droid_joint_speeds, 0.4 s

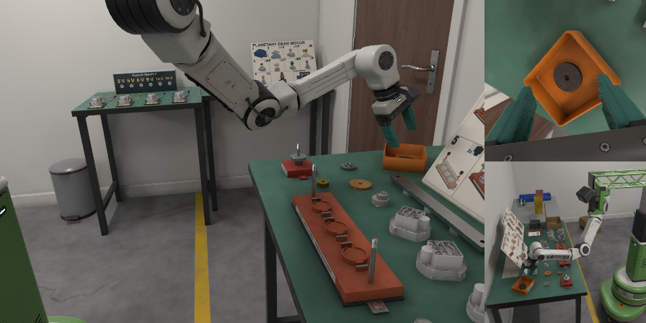R joints -56 47 38 71 -34 -83 -99, 926 293 99, 43 3 -90, -80 -45 -40, 73. Torso joints 454. Base. Camera 408 -632 411, 7 93 -36, 99 -9 -4

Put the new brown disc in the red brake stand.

[-0.31, 0.02, 0.54, 0.34, -0.12, -0.01, 1.58, 0.22, -0.003, 0.000, 0.000, 0.000]
